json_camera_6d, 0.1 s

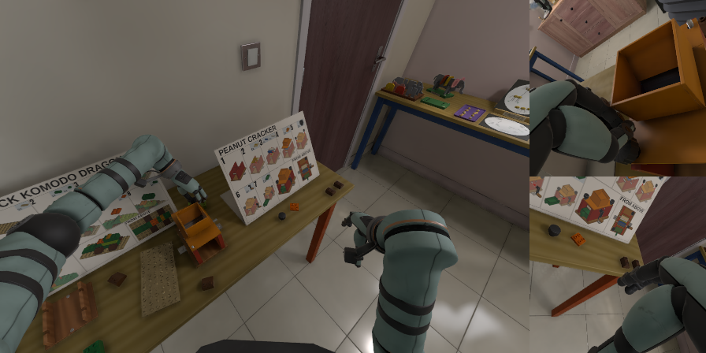R 202 151 479, 0 73 68, 4 -68 73, 81, tips 13 -10 103, 18 89 104, 3 90 105. L -226 81 669, 1 71 70, -96 -19 21, 0, tips 23 -45 97, 17 -48 104, 4 -52 105. Base. Head 2 40. Camera 1417, 0 -71 -70
{"right": {"position": [0.202, 0.151, 0.479], "rotation": [-0.999, -0.023, 0.031, 0.038, -0.683, 0.729], "gripper": 0.081, "thumb": [0.013, -0.010, 0.103], "index": [0.018, 0.089, 0.104], "middle": [0.003, 0.090, 0.105]}, "left": {"position": [-0.226, 0.081, 0.669], "rotation": [-0.283, 0.677, -0.679, -0.959, -0.194, 0.206], "gripper": 0.000, "thumb": [0.023, -0.045, 0.097], "index": [0.017, -0.048, 0.104], "middle": [0.004, -0.052, 0.105]}, "base": [0.000, 0.000, 0.000], "head": [0.037, 0.698]}

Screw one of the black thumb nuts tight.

{"right": {"position": [0.202, 0.150, 0.481], "rotation": [-0.999, -0.023, 0.031, 0.038, -0.681, 0.731], "gripper": 0.081, "thumb": [0.013, -0.010, 0.103], "index": [0.018, 0.089, 0.104], "middle": [0.003, 0.090, 0.105]}, "left": {"position": [-0.227, 0.078, 0.673], "rotation": [-0.276, 0.677, -0.682, -0.961, -0.193, 0.197], "gripper": 0.000, "thumb": [0.017, -0.038, 0.099], "index": [0.017, -0.046, 0.102], "middle": [0.003, -0.051, 0.103]}, "base": [0.000, 0.000, 0.000], "head": [0.037, 0.698]}
